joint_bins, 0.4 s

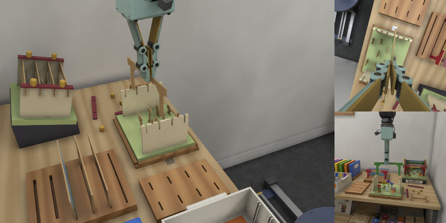R joints 33 42 104 0 34 48, 677 -415 236, 0 0 -100, 99 17 0, 1. Torso joints 237. Base. Camera 921 273 639, -32 -74 -59, -92 40 1

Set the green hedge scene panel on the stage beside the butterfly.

128 135 130 128 119 128 0 128 128 128 128
